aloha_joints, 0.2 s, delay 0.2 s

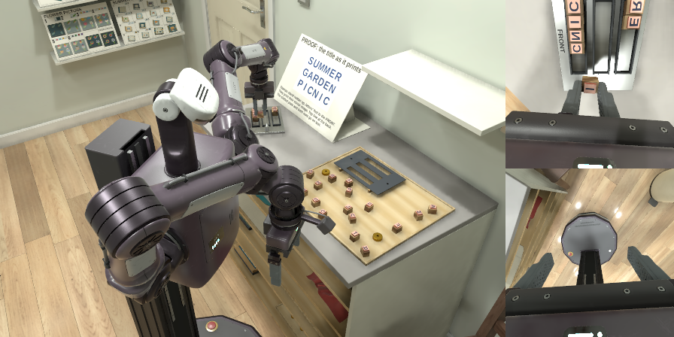R joints 160 21 -114 125 -51 54 -159, 305 -29 230, 0 0 -100, 0 -100 0, 110. L joints 47 133 -100 64 -62 44 -40, -85 754 83, 1 -1 -100, 94 35 1, 23. Torso joints 625. Base. Camera 531 -653 1004, -34 71 -62, 92 39 -4
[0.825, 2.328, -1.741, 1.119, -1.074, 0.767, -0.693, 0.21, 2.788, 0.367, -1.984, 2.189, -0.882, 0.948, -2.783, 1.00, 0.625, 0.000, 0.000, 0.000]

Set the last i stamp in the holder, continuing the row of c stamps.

[0.856, 2.273, -1.835, 0.979, -1.056, 0.820, -0.676, 0.14, 2.789, 0.368, -1.985, 2.191, -0.882, 0.948, -2.785, 1.00, 0.625, 0.000, 0.000, 0.000]
